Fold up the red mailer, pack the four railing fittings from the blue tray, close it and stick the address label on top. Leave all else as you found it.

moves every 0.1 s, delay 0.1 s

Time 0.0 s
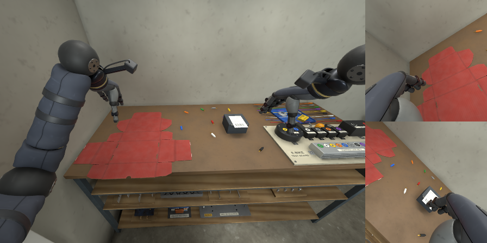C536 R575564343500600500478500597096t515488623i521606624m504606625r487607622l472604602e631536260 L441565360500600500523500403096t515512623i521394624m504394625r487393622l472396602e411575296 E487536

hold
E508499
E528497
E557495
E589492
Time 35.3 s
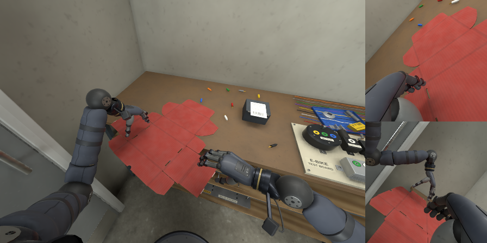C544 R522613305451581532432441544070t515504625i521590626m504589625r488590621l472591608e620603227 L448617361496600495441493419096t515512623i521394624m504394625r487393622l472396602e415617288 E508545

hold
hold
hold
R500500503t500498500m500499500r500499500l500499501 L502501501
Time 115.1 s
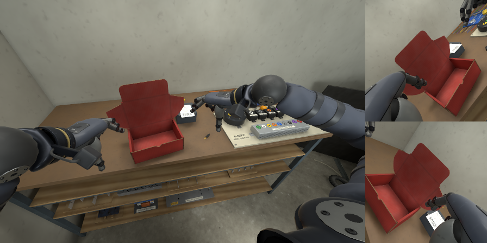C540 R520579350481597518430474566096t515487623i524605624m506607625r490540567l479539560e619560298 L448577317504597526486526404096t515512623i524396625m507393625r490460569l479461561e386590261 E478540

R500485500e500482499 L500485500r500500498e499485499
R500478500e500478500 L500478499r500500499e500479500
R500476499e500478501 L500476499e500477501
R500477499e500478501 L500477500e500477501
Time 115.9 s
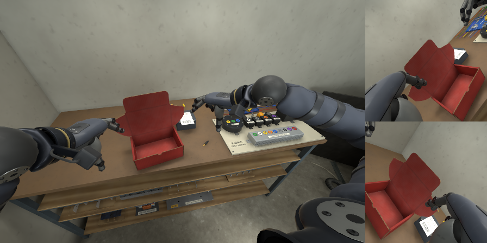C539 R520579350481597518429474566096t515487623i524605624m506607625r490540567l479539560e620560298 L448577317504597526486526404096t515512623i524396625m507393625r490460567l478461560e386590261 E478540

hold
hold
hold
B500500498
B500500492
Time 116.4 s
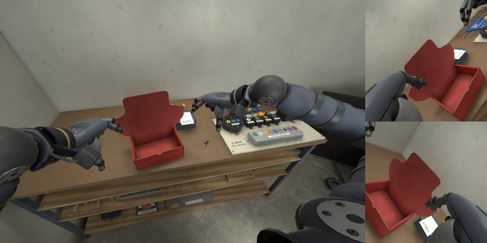C540 R520579351481597518430474566096t515487623i524605624m506607625r490540567l479539560e620560298 L448577317504597526486526404096t515512623i524396625m507393625r490460567l478461560e386590261 E478540

B500500483
B500500474
B500500466
L501500500 B500500458
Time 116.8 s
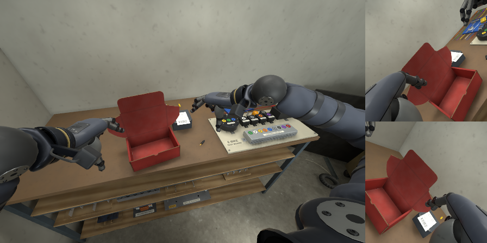C540 R520579351481597518429474566096t515487623i524605624m506607625r490540567l479539560e621560296 L448577317504597526486526404096t515512623i524396625m507393625r490460567l478461560e387590263 E478540

R501500499 L501500500 B500500451
B500500445
R501500500500501500500 B500500439
R501499500 B500500433
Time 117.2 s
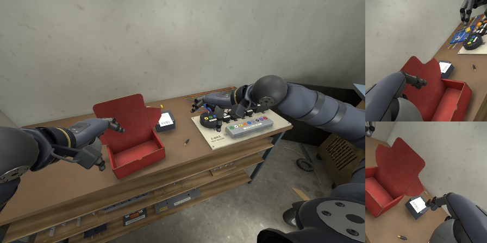C540 R521579350481597518430474566096t515487623i524605624m506607625r490540567l479539560e622560295 L448577317504597526486526404096t515512623i524396625m507393625r490460567l478461560e388590264 E478540

L501500500 B500500428
B500500424
R501500499 B499500421
B499500419
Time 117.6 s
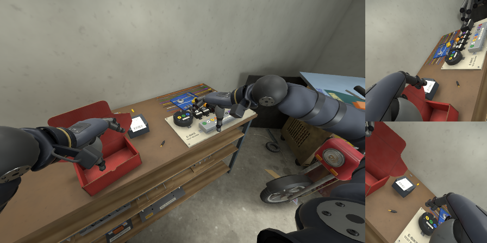C540 R521579350481597518430474567096t515487623i524605624m506607625r490540567l479539560e622559294 L448577317504597526486526404096t515512623i524396625m507393625r490460567l478461560e388590265 E478540

B500500417
B500500416
B500500417
B500500418
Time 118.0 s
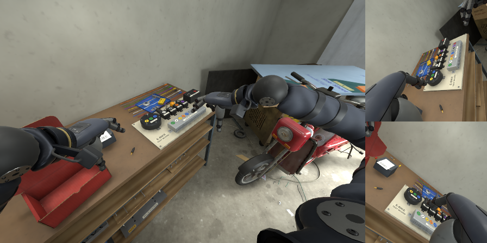C540 R521579350481597518430474567096t515487623i524605624m506607625r490540567l479539560e622559294 L448577317504597525486526404096t515512623i524396625m507393625r490460567l478461560e388590265 E478540

B500500420
B499500423
B500500427
B500500431
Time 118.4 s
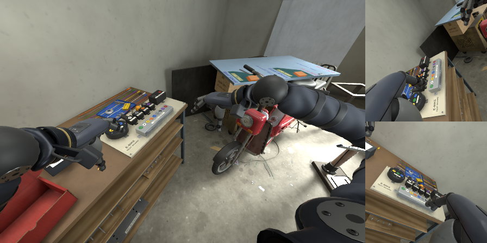C540 R521579350481597518430474567096t515487623i524605624m506607625r490540567l479539560e622559294 L448577317503597525486526404096t515512623i524396625m507393625r490460567l478461560e388590264 E478540

B500500436
R499500500 B499500442
B500500449
B500500456
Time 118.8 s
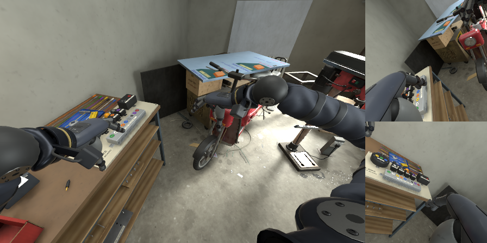C540 R521579350481597518430474567096t515487623i524605624m506607625r490540567l479539560e621559295 L448577317503597525486526404096t515512623i524396625m507393625r490460567l478461560e387590263 E478540

B500500463
R498500501 L498500500 B500500471
B500500480
B500500489
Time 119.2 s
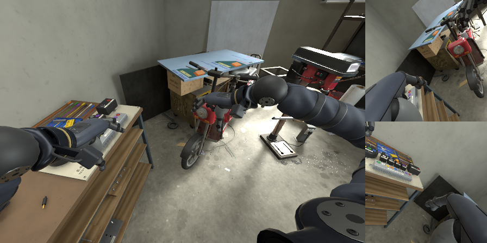C540 R521579350481596518430474566096t515487623i524605624m506607625r490540567l479539560e620560297 L448577317503597526486526404096t515512623i524396625m507393625r490460567l478461560e386590262 E478540

R499500500500499500500 L499500499 B501500496
B508500499
R499500500 B519500500
B532500501
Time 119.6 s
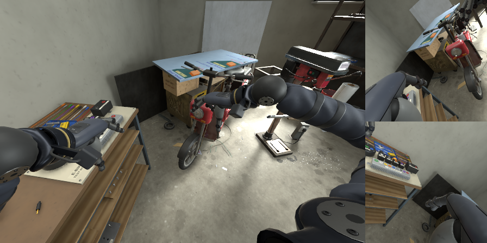C539 R520579351481596518430473566096t515487623i524605624m506607625r490540567l479539560e619560301 L448576317503596526486526405096t515512623i524396625m507393625r490460567l478461560e385590264 E478540

B543500502
B552500502
B559500502
B563500502
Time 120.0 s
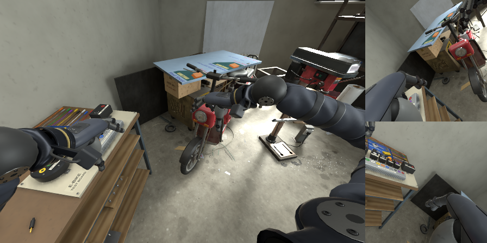C540 R520579350481596518430474566096t515487623i524605624m506607625r490540567l479539560e618560301 L448577317503597526486526404096t515512623i524396625m507393625r490460567l478461560e385590264 E478540

B565500501
B564500500
B561500500
B555500500
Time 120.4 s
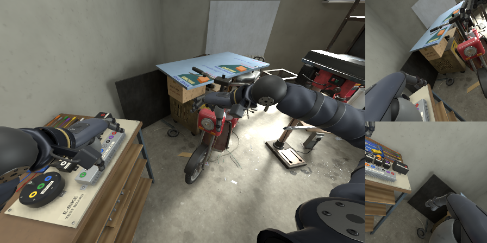C540 R520579350481597518429474566096t515487623i524605624m506607625r490540567l479539560e619560301 L448577316504597525486526404096t515512623i524396625m507393625r490460567l478461560e385590263 E478540

B547500500
B538500500
B527500500
B514500500
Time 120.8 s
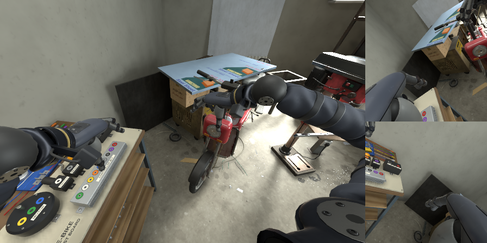C540 R520579350481597517429474566096t515487623i524605624m506607625r490540567l479539560e619560298 L448577316504597525486526404096t515512623i524396625m507393625r490460567l478461560e386590261 E478540

B504500502
B500500506
B500500513
B501500521
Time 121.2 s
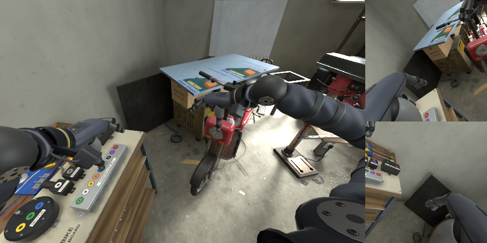C539 R520579351481596518430474566096t515487623i524605624m506607625r490540567l479539560e619560299 L448576317503597526486526404096t515512623i524396625m507393625r490460567l478461560e386590261 E478540

L498501502 B501500530
B502500537
R499499499 B502500543
L499500498 B502500549
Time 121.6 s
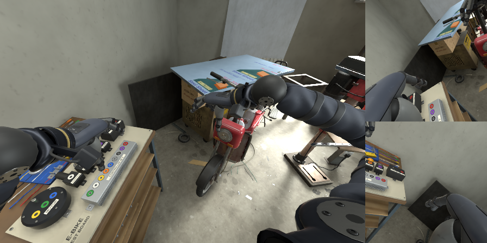C540 R520579350481597518430474566096t515487623i524605624m506607625r490540567l479539560e618560300 L448577316503597526486526404096t515512623i524396625m507393625r490460567l478461560e385590259 E478540

R499500500 B502500556
L499500500 B503500561
B504500566
R499500500 B504500571
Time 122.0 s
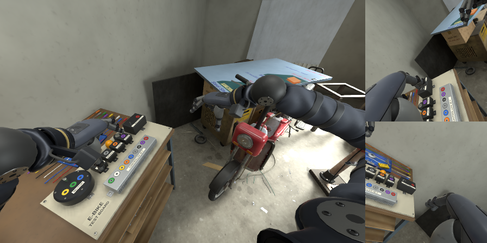C540 R520579351481596518430474566096t515487623i524605624m506607625r490540567l479539560e617560302 L448577316503597526486526404096t515512623i524396625m507393625r490460567l478461560e385590258 E478540

B503500575
B503500578
B504500580
B504500583
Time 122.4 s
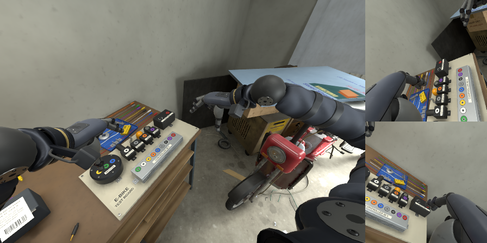C540 R520579351481597518429474566096t515487623i524605624m506607625r490540567l479539560e617560302 L448577316504597526486526404096t515512623i524396625m507393625r490460567l478461560e385590257 E478540

R499500500 B504500584
B504500585
B505500585
B504500584
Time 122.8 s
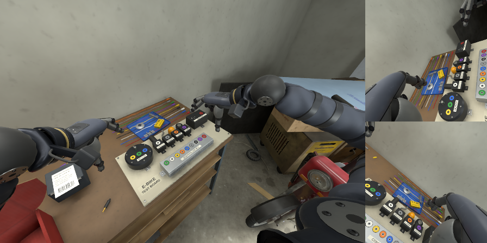C540 R520579351481597518429474566096t515487623i524605624m506607625r490540567l479539560e616560303 L448577316504597526486526404096t515512623i524396625m507393625r490460567l478461560e385590257 E478540

L500500499500499500500 B504500583
L500500499 B504500581
B504500578
B504500574
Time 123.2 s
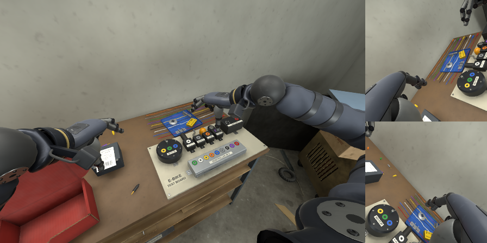C540 R520579351481597518429474566096t515487623i524605624m506607625r490540567l479539560e617560302 L448577316503597526487526404096t515512623i524396625m507393625r490460567l478461560e385590257 E478540

B504500569
B503500565
B503500560
R501499499 B503500554
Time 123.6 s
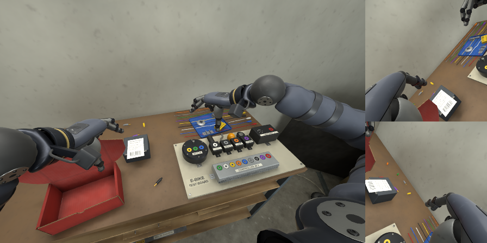C540 R520579350481597518429474566096t515487623i524605624m506607625r490540567l479539560e617560301 L448577316503597526487526404096t515512623i524396625m507393625r490460567l478461560e385590258 E478540

B502500547
R501500500 B502500541
L501499500 B502500534
L501500500500501500500 B502500527
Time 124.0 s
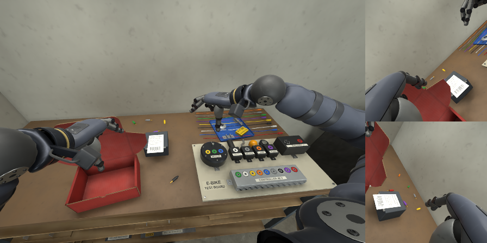C539 R520579351481597518429474566096t515487623i524605624m506607625r490540567l479539560e618560300 L448577316503597526487526404096t515512623i524396625m507393625r490460567l478461560e386590260 E478540

R501500500 L501500501 B501500520
B500500513
hold
hold
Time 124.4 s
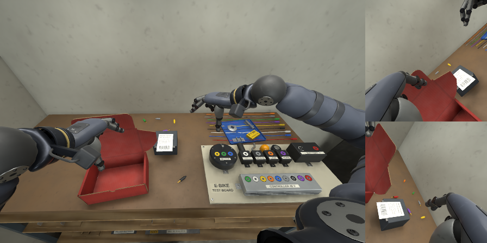C540 R520579350481597518429474566096t515487623i524605624m506607625r490540567l479539560e620560298 L448577317504597526486526404096t515512623i524396625m507393625r490460567l478461560e386590260 E478540

R501500500 L501500500
hold
R500500500 L500500500
hold
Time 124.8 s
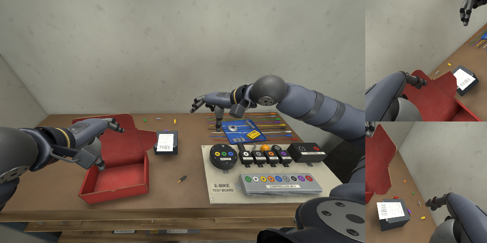C540 R520579351481596518430474566096t515487623i524605624m506607625r490540567l479539560e619560298 L448577317504597526486526404096t515512623i524396625m507393625r490460567l478461560e386590261 E478540

hold
R506505520499500499500t500508502i500492501m500491500 L480506495500499500500t500487501i500508500m500509500
R513509541498501498500t500512502i500488501m500488500 L459513491500498500500t500484501i500512500m500512500
R514511550498501498500t500512501i500488500m500488500 L449516489500498500500t500486501i500512500m500512500
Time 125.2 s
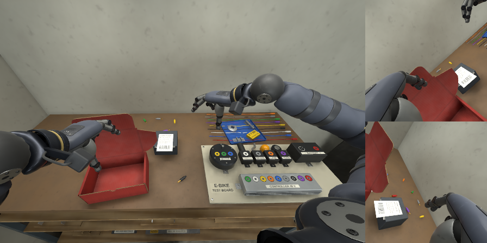C540 R523581359482597516430476567089t515494625i524597626m506599625r490540567l479539560e617562300 L439579315503597526487526404084t515501624i523404626m507401625r490460567l478461560e380592251 E478540

R513511549498501498500t500511500i500496500m500490500 L449516489500498500500t500488500i500511500m500512500
R515511549498502498500t500503500i500496500m500495500 L451515489500497500500t500486500i500513500m500512500
R517511549499502497500t500503500i500497500m500496500 L452515489500497500500t500488500i500512500m500512500
R516512549499501497500t500506500i500496500m500497500r500500499l500500499 L452515489500498500500t500496500i500505500m500511500
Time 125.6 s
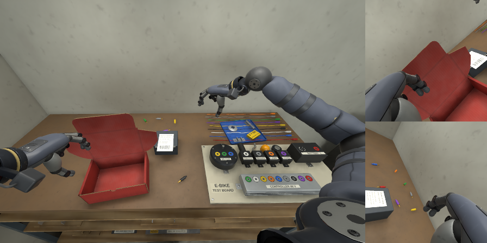C540 R530586380485598513430480569072t515503625i524590626m506590625r490540567l479539560e611568308 L418586310502597526491526404053t515486624i523419625m507416625r490460567l478461560e372593225 E478540

R515511549499501498500t500501500i500499500m500499500l500500499 L452515489500498500500t500498500i500505500m500505500
R515512547498502498500t500505500i500496500m500496500 L451515489500497500500t500502500i500501500m499500500e497491450
R518512544498502497500t500499500i500500499m500501500l500500501 L454514489500497500500t501492499i500505500m500503499r500500498l501500499
R524514536499502497500i500501500m500501500 L472509493t500498500i500501500m500503500r500500499l501500500
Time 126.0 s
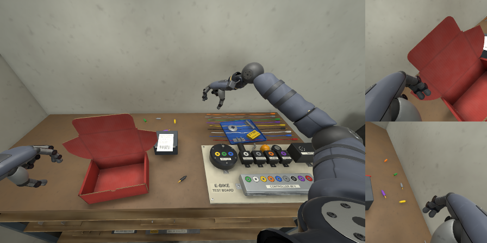C540 R537591400489599510431485570064t515507625i524587625m506587625r490540566l479539559e602573317 L398592306502597526494526404047t515484624i523423625m506421625r490460566l478461560e370589203 E478540

R530517526499502497500i500502500 L491503498t501492499i500504499m500505499r500500499l500500499
R538521515498502497500 Lt500502500i500499500m500500501r500500501l500500501
R543523507498501497500
R545525503498502497500
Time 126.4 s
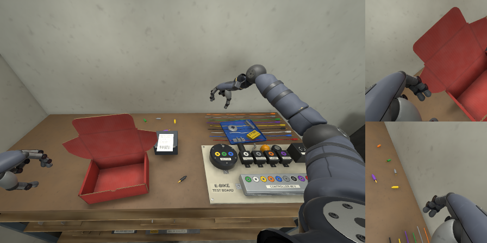C540 R553600408493600507432490572068t515506625i524589625m506589625r490540566l479539560e601573317 L395593305502597526494526404042t515481624i523424625m506424626r490460566l479461560e370589201 E478540

R545525502497502497500
R544526505497502497500
R542528508497501497500 Ll500500499
R541529510497501497500
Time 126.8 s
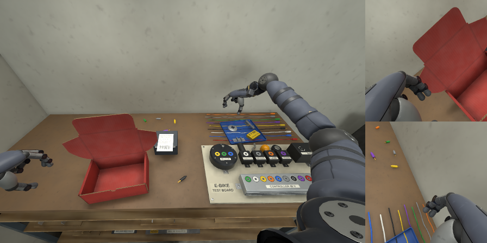C539 R572612410497600503433496574068t515505625i524589625m506589625r490540566l479539560e603575315 L395593305502597526494526404044t515482624i523424625m506423626r490460567l479461560e370589202 E478540

R538527510497502497500
R524516506
R508506501
hold
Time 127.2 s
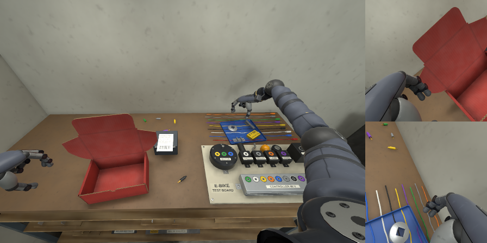C540 R583619412499600500434500575068t515505625i524589625m506589625r490540566l479539560e599576317 L395593305502597526494526404044t515483624i523424625m506423626r490460567l478461559e370589201 E478540

hold
R500499500
hold
R500499501
hold
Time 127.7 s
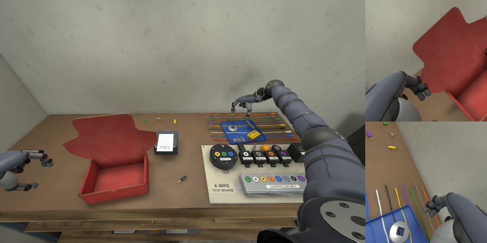C540 R583619412500600500434500575068t515505625i524589625m506589625r490540566l479539560e600575317 L395593305502597526494526404044t515483624i523424625m506423626r490460567l478461559e370589201 E478540

hold
hold
R497516500500504500500e503503496
R493533500500509500500
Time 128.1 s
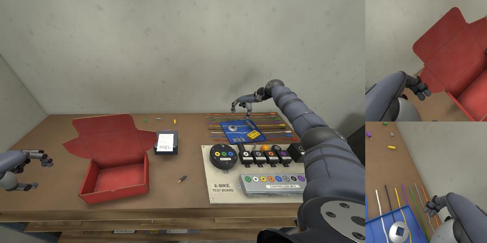C540 R582621412500600500436500577068t515505625i524589625m506589625r490540566l479539560e600576317 L395593305502597526494526404044t515483624i523424625m506423626r490460567l478461559e370589201 E478540

R492540499500511500500
R492538500500510500500
R494534500500507500500
R496529500
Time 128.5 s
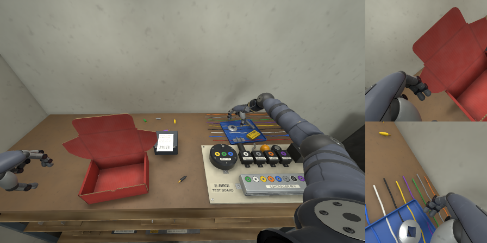C540 R579638412500600500447500585068t515505625i524589625m506589625r490540566l479539560e599582315 L395593305502597526494526404044t515483624i523424625m506423626r490460567l478461559e370589201 E478540

R499524500
R500521500
R500513500
R500504500
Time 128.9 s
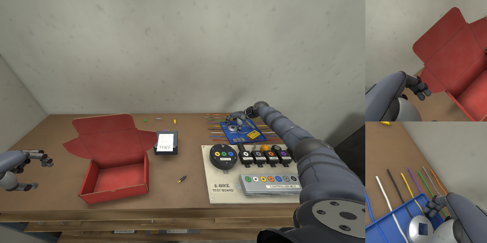C540 R579647412500600500448500585068t515505625i524589625m506589625r490540566l479539560e597586315 L395593305502597526494526404044t515483624i523424625m506423626r490460567l478461559e370589201 E478540

hold
R500500499500501500500t500502500i500495500m500496500
R500500500t500503500m500495500
Ri500495500m500495500
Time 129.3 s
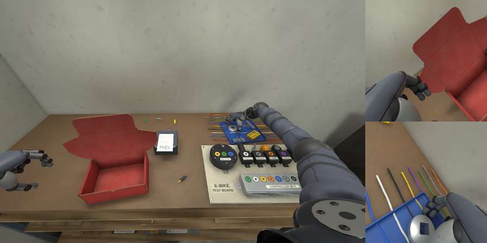C540 R579647412500600500449500586063t515507625i524585625m506586625r490540566l479539560e597586315 L395593305502597526494526404044t515483624i523424625m506423626r490460567l478461559e370589201 E478540

Rt500503500i500495500m500495500
Rt500503500i500495500m500495500
Ri500495500m500495500
Rt500503500i500495500m500495500
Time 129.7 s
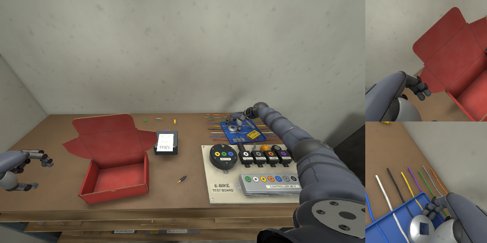C540 R579647412500600500449500586055t515510625i524579625m506580625r490540566l479539560e597586315 L395593305502597526494526404044t515483624i523424625m506423626r490460567l478461559e370589201 E478540

Rt500503500i500495500m500495500
Rt500499500i500499500m500495500
Rt500502500i500499500m500499500
Rt501509499i499496499m500497499r500501499l500500498
Rt501517498i499493499m500495498r500500497l501500497
